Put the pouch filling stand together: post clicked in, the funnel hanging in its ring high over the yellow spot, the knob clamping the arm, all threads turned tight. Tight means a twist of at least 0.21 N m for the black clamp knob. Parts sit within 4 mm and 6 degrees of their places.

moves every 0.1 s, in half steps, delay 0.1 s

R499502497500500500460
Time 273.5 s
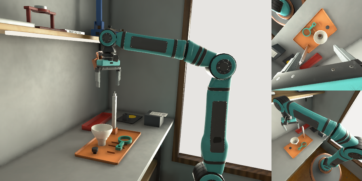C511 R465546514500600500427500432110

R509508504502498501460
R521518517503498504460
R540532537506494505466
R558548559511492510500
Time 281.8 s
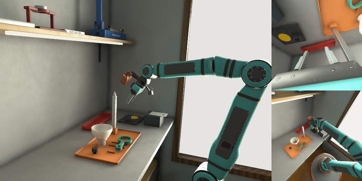C511 R490578568450584520463501407055

R445428402500490500500
R446438414499492502500
R456454434499494502500
R469470454
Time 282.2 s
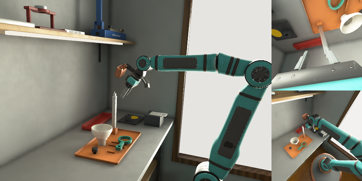C511 R482565553449584518468501405055

R480482472
R488492483498498499500
R494496490
R496500494500498500500
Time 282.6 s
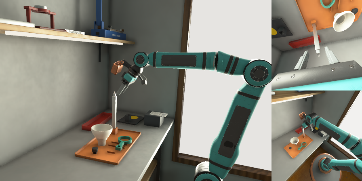C511 R478561547449584517469500405055

hold
R499502497
hold
hold
R491514500
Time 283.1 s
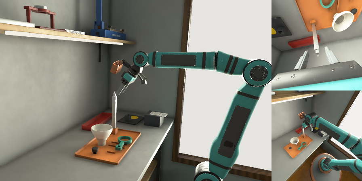C511 R478561547448584516470500405055

R483528503
R472546507
R464558509500502500500
R467556508
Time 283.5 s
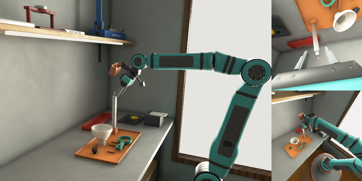C511 R475565548449584516470500405055

R470552507
R475544506
R476540504
R478538505
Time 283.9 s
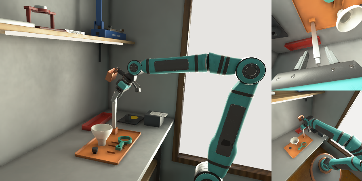C511 R470573550449584516469500405055

R480536504
R486526502
hold
hold
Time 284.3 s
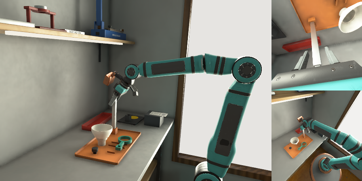C511 R467578550449584516469500405055

hold
R499502497500500500460
R499502497500500500460
R499502497500500500460
R499500497500500500470
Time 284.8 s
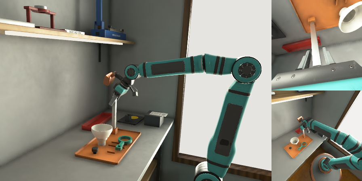C511 R467579550449584516469500405030

hold
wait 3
R502500496
hold
hold
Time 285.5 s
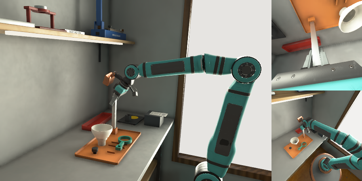C511 R467579551449584516469500405020

R502500496
hold
hold
R500480496
R500458496
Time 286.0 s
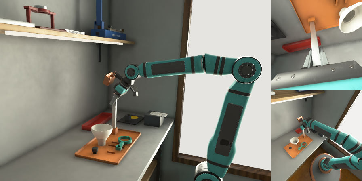C511 R467579550449584516469500405020

R501428498
R505408503
R515400523
R529402545500504500500
